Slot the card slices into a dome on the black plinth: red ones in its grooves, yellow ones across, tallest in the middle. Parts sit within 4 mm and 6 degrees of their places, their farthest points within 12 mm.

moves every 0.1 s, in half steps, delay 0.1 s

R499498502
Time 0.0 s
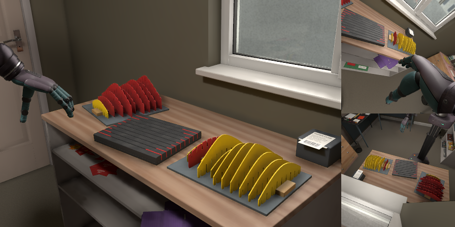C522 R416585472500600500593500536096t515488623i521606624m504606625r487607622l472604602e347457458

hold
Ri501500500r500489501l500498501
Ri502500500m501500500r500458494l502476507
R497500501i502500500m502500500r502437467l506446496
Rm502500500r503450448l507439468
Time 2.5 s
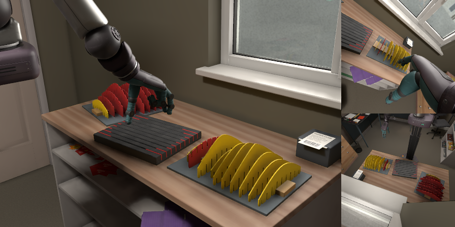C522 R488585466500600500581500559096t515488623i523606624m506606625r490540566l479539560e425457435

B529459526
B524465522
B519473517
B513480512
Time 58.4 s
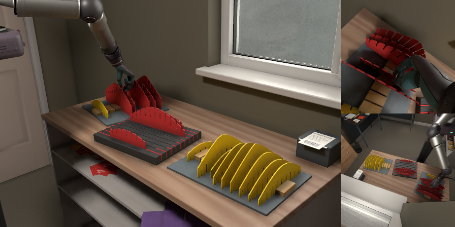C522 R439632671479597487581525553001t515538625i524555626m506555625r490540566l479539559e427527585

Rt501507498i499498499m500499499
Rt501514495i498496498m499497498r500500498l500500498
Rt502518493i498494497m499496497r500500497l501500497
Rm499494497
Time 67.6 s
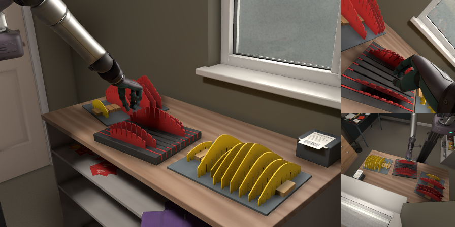C522 R459617574502600503569496573009t515535624i524558625m506559625r490540563l479539556e409504495

R486480643504510493500r500500502l501499502e530590529
R488482641506510492500l501500501e536594543
R488482641507510493500r500499501e540588556
R486484640506510492500l500500501e545580573
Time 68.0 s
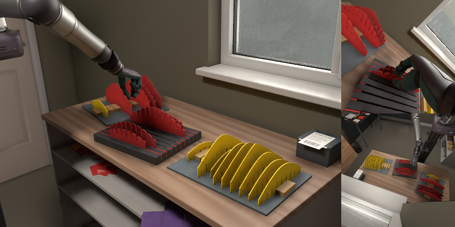C522 R457614597506600505572492569009t515535624i524558625m506559625r490541565l479539559e414517500

R486484640504510493500e546574586
R486484640504510493500e546566597
R488484641506510494500e542560606
R485484641507508493500e538554616
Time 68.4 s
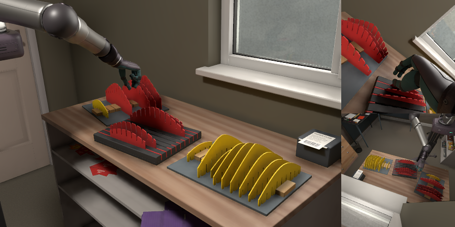C522 R456611621510599507576488564009t515535624i524558625m506559625r490540566l479539560e422529513

R485484641506508492500e534546620
R486484640506508492500e528540628
R486484640506510492500e522532634
R486484640504510493500e513528636
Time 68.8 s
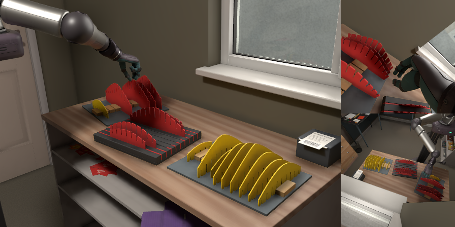C522 R454609645514598510578483560009t515535624i524558625m506559625r490540566l479539560e428537533

R486488640506510494500e505524639
R486498637506510494500e495524637
R488520619506508494500e485528624
R489540596504506493500e477536604
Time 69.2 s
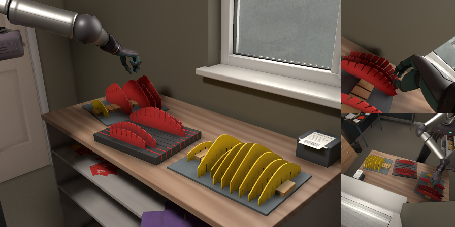C522 R453608669518598512581479554009t515535624i524558625m506559625r490540566l479539560e430541556

R493550559
R495548530
R500530508
hold
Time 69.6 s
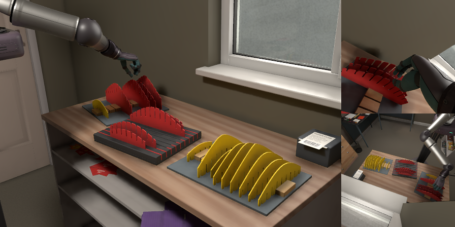C522 R452615679520597513582476553009t515535624i524559625m506559625r490540566l479539560e426546570

R499502499
hold
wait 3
R502498496
hold
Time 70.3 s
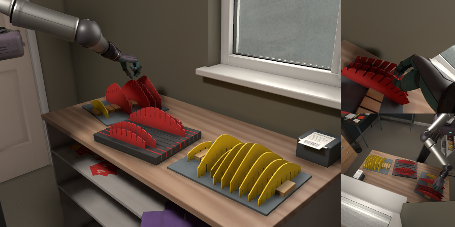C522 R452617679521597513582476553009t515535624i524559625m506559625r490540566l479539560e426547571

hold
hold
hold
R497510497
R496522498501502501500e498500510
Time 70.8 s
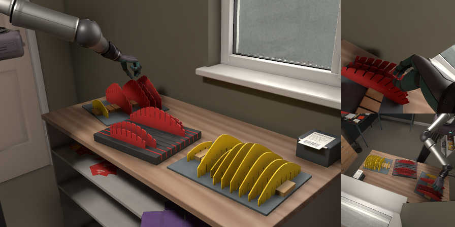C522 R452617679521597513582476553009t515535624i524559625m506559625r490540566l479539560e426547571

R496532498e500494514
R497532497t500505500i500496500m500496500e498496516
R500524497
R500514497t500505500i500495500m500496500
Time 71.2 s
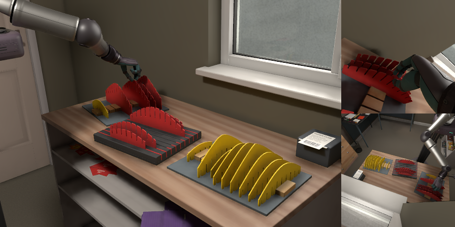C522 R451621679520597513582476552007t515536624i524558625m506558625r490540566l479539560e426547572

Rt500505500i500495500m500495500
Rt500501500i500499500m500500501
Rt501506498i499498499m500498499l500500499
R499502499t501511495i498496497m499496497r500500497l500500497
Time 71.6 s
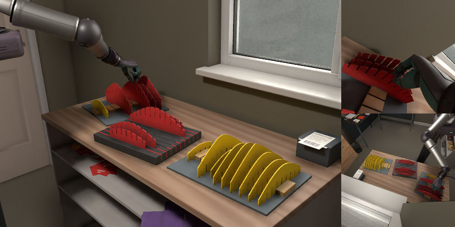C522 R451623679520597513582476552000t515539625i524554626m507555626r490540566l479539560e426547573

Rt501514494i498493497m499493496l501500497
Rr500500497
Rr500500497l501501497
Rt501512496
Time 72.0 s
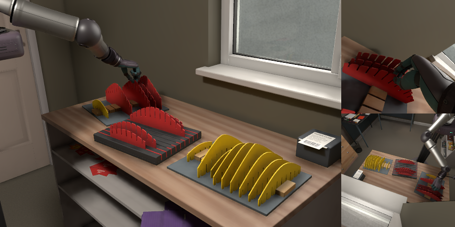C522 R451623679520597513582476552000t515541624i523554625m506555625r490540563l479539557e426547573

Rr500500497e509466516
Rr500501497l500500498e515436533
Re516410549
Rr500501498l500501498e510404557
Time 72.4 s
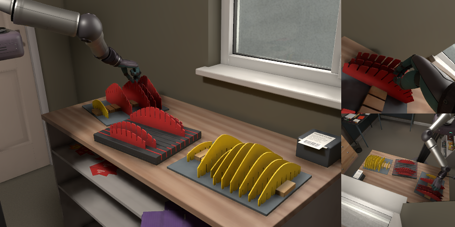C522 R451623679520597513582476552000t515541624i523554625m506555625r490540559l479540553e427543575

Re501404565
Rr500501498e493408568
Re484414570
Rr499501499l500501499e475416573
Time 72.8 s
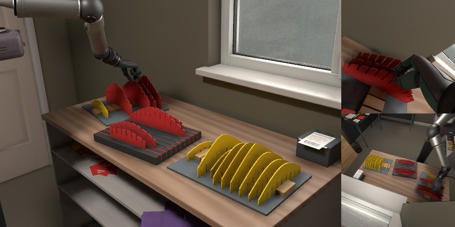C522 R451623679520597513582476552000t515541624i523554625m506555625r490541557l479541552e428527584

hold
R499492499
R500478497e470436553
R500450497
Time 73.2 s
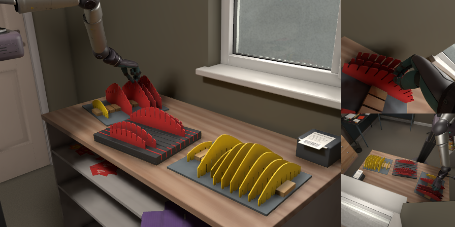C522 R451623679520597513582476552000t515541624i523554625m506555625r490542556l478542551e425516593

R501414499
R497388497
R499372496e488392478
R500370489e488394467
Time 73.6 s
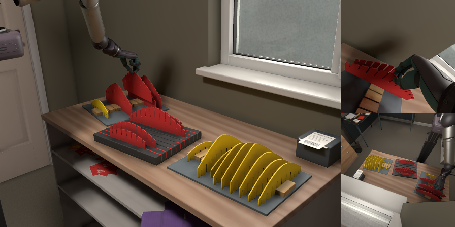C522 R451609679520597513582476552000t515541624i523554625m506554625r490542556l478542551e421501598

R505376476500498500500
R513392452499496501500
R520410423499492501500
R528432396497490503500
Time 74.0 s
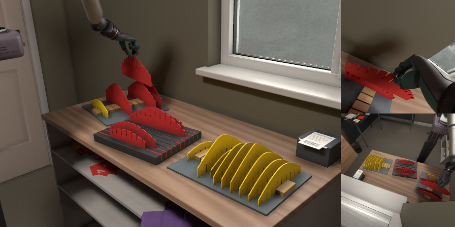C522 R453589675520597513582476553000t515541624i523554625m506554625r490542556l478542551e419483591

R533450378497488503500e503436393
R535466368496488504500e504450386
R535476365496488504500e506464381
R535484365497488503500
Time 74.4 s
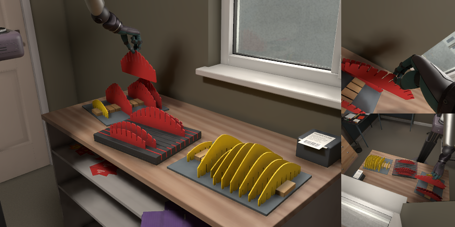C522 R458581655517598513578478558000t515541624i523554625m506554625r490542556l478542551e419471574

R533490366497488503500
R533494366498486504500
R535496365496486504500
R535500365496488504500
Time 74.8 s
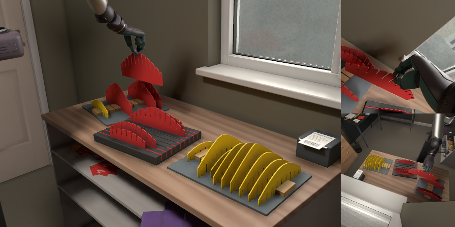C522 R464579633515598512574481565000t515541624i523554625m506554625r490542556l478542551e419467554

R535504365497488503500
R533510366498488504500
R533516366498488504500
R535522368497488503500
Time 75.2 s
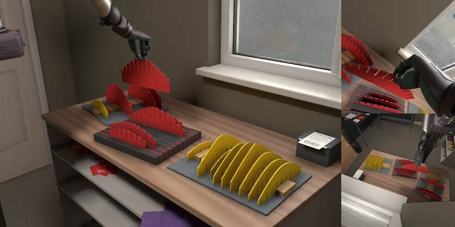C522 R470580610512599512569483570000t515541624i523554625m506554625r490542556l478542551e417468533

R535532371497488503500
R530548383497488503500
R525566402497490503500
R517572431
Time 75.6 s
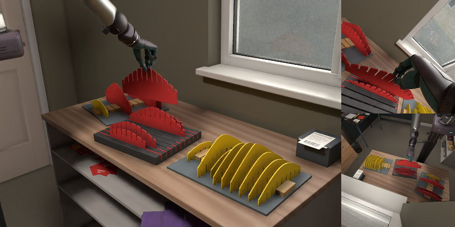C522 R476587589509599511565486575000t515541624i523554625m506554625r490542556l478542551e414476515

R510564461
R502544484
hold
hold
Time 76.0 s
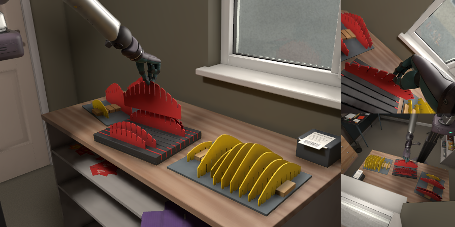C522 R478597582508599510563487576000t515541624i523554625m506554625r490542556l478542551e414488507

hold
hold
R497498500
hold
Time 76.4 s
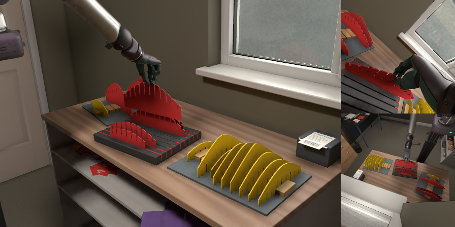C522 R478597582508599510563487576000t515541624i523554625m506554625r490542556l478542551e415489507

R496498501
hold
hold
R496508501
R496520498
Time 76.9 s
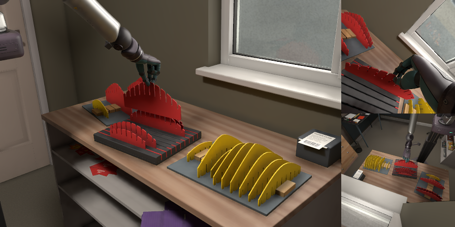C522 R478597582508599510563487576000t515541624i523554625m506554625r490542556l478542551e415489507

R496540498503502500500
R494556497504504502500t500512496m500493496r500501499
R496568498
R496570498
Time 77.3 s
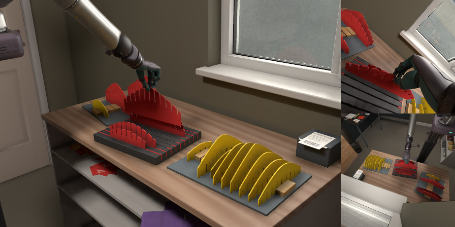C522 R477605582508599511564486575000t515541624i523554625m506554625r490542556l478542551e416494506

R497560500
R497544500
R497524500
hold
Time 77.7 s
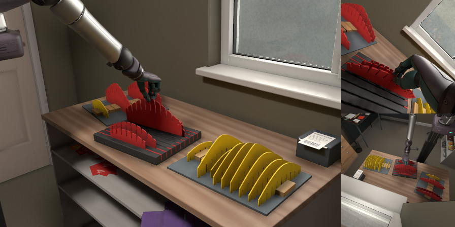C522 R477615582508599512565486575000t515541624i523554625m506554624r490543556l478542551e417505505

hold
hold
R497498500499500501500
R499496501498500504500
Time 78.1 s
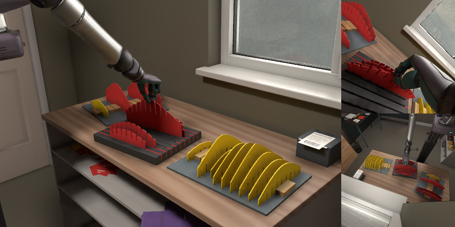C522 R477615582508599512565486575000t515541624i523554625m506554624r490543556l478542551e417506504

R499496501497500506500
R500496500497500508500
hold
hold
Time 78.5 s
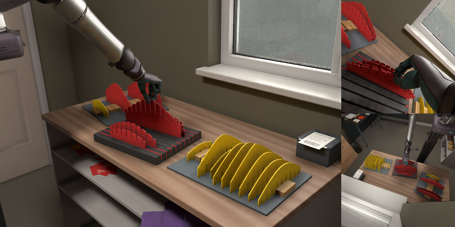C522 R477615582504599510565490575000t515541624i523554625m506554624r490543556l478542551e419504507

hold
hold
R497500500
R494502500500502500500
R494504500
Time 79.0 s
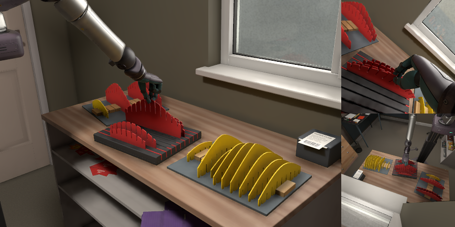C522 R477615582503599510565490575000t515541624i523554625m506554624r490543556l478542551e419503508

R494506500
R497510500
R497516500
R491516505
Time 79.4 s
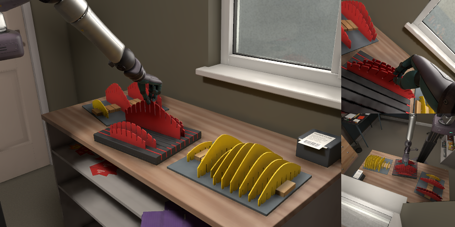C522 R477616582503599510566490575000t515541624i523554625m506554624r490543556l478542551e419504508

R486514511
R486516511
R488520508
R497522500
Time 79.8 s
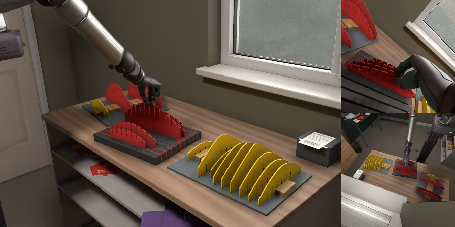C522 R476619583503599510566490574000t514541624i523553625m506554624r490543556l478542551e420506508

R503522494
R503518494t502512496
hold
hold
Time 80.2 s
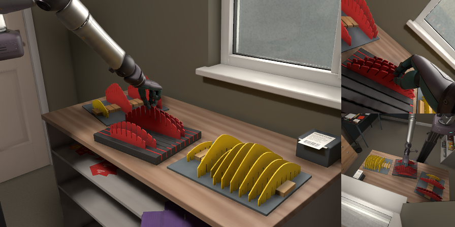C522 R477622582503599510566490575000t514541624i523553625m506554624r490543556l478542551e420509508

hold
R496504498t501506498i500497499m500497499
R497502500t499500500i500499500m500499500
Rt500498500i500502500m500502500
R497498500t500496500i500504500m500504500
R497486500
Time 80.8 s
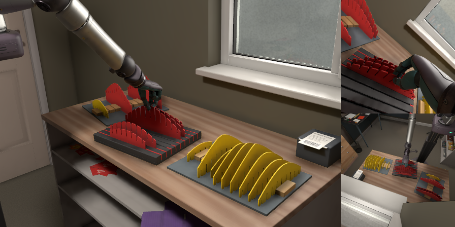C522 R477622582503599510566490575001t515539625i524555625m507555624r490543556l478542551e420510508

R496466501i500502500m500502500
R493444515t500498500i500501500r500499502l500499501
R491432534500502497500i500501500r500498506l501498505
R483436569503506494500m500501501r500499505l500499504
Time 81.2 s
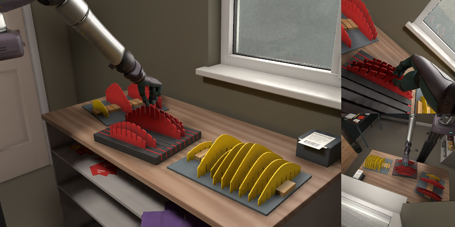C522 R477617583503599510566490575007t515536624i524558625m507558624r490542557l478541552e420505508

R478450598505508490500r500499503l501498504e519472543
R473468622509510489500r500500502l501498503e527498552
R471482629509510489500r500500502l501499503e532514560
R470488634509510489500r500500502e536520573
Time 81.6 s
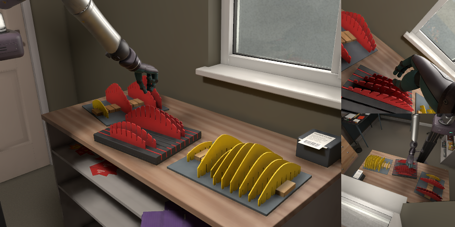C522 R474609599509599513569485571008t515535624i524558625m507559625r490541562l479538557e423499515

R470492634507512487500r500500502e536530576
R468492635507512487500r500500502l500500501
R468492635507512487500r500500502l500500501
R471492635507510487500
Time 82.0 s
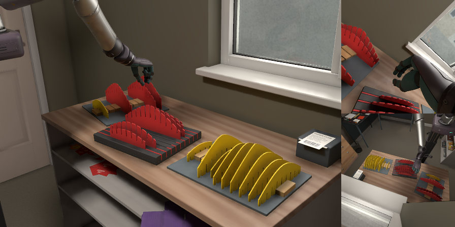C522 R470607622516597516572477566008t515535624i524558625m507559625r490541565l479539559e429503528

R471492635507510487500e524542604
R471492635509510489500
R470492634510512488500
R470494634510512488500e505550613
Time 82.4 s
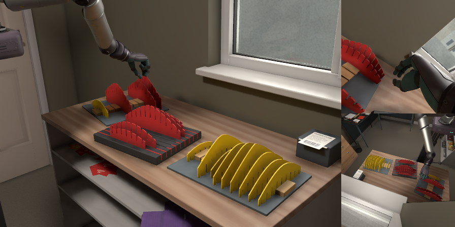C522 R465606645524595519574469560008t515535624i524558625m507559625r490541565l479539559e433509545

R470494634509512486500e497548619
R470498634507510487500e488552624
R471504629507510487500e480550627
R474524613507510490500e474558610
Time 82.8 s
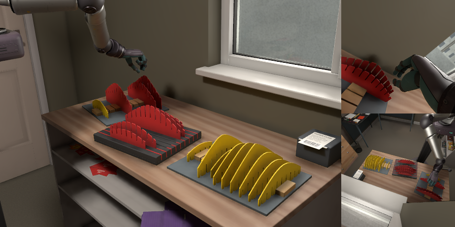C522 R461606668532592522575461553008t515535624i524559625m507559625r490541565l479539559e433517565

R479544589506508492500e471566594
R487550553
R494544525
R498530507
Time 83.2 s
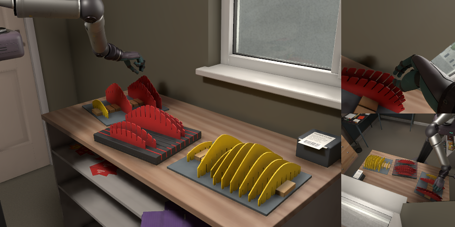C522 R458612683536590523576457549008t515535624i524559625m507559625r490541565l479539559e429527581

R499516499501500499500
hold
hold
R499498499
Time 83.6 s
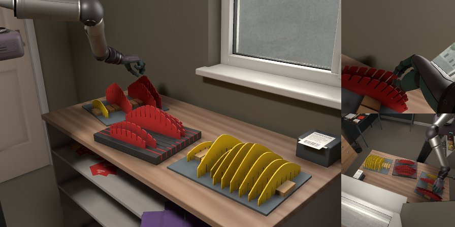C522 R458615683537590524575456549008t515535624i524559625m507559625r490541565l479539559e428530583

hold
R499504499
R497516497
R499534496
R497550497501500501500
R499554499e487542507
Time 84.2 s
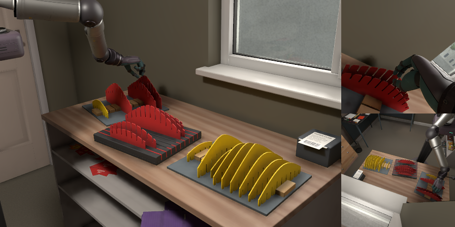C522 R458618683537590524576456549008t515535624i524559625m507559625r490541565l479539559e427531584

R499550499e487540507
R500536497t500505500i500496500m500495500e490528504
R500520497e493518504
R499508499t500505500i500495500m500494500
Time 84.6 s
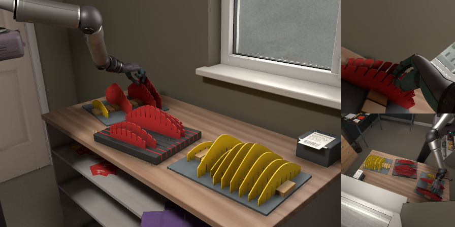C522 R458627683536590524576456548007t515536624i524558625m507558626r490541565l479539559e425538585

Rt500499500i500495500m500499500
Rt501504498i499498499m499497498
Rt501510497i498496498m499495497r500500498l500501498
Rt502515494i498495497m499493496r500500497l501500497
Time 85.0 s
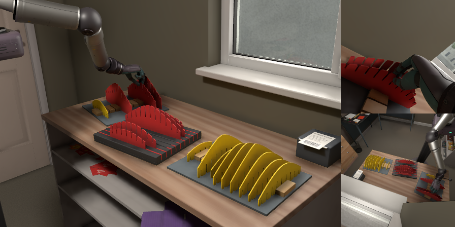C522 R458628683537590524576456548001t515538624i524554626m507555626r490541565l479539559e425539586

Rt502514495l501501497
R500496497i499493497r500500497l501501497
R500484497t502512496r500500497
R500472497500500500500l500500498
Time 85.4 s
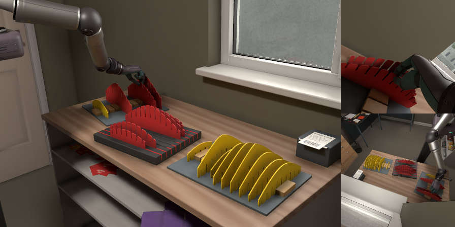C522 R458628683536590524576456549000t515541624i523555625m506555625r490541562l479540556e425539586

R500458497497500503500t501512496r500501497l500500498
R501450499493500510500
R504438499488500519500r500501497l500501498
R504428502482500528500e514420498
